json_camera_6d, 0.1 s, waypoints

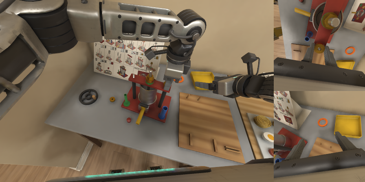R 305 -41 468, -23 -18 96, 95 -24 18, 90. L 121 -28 429, 0 59 81, 30 -77 56, 29. Base. Head -4 54. Camera 529, 0 -59 -80
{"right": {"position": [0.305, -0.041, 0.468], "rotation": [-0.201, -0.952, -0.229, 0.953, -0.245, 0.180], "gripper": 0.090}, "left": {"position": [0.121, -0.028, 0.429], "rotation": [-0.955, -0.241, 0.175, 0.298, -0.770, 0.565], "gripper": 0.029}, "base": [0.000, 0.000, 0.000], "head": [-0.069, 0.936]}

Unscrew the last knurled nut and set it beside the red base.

{"right": {"position": [0.305, -0.041, 0.469], "rotation": [-0.201, -0.953, -0.228, 0.953, -0.244, 0.180], "gripper": 0.090}, "left": {"position": [0.121, -0.028, 0.430], "rotation": [-0.955, -0.242, 0.173, 0.298, -0.775, 0.558], "gripper": 0.044}, "base": [0.000, 0.000, 0.000], "head": [-0.081, 0.928]}
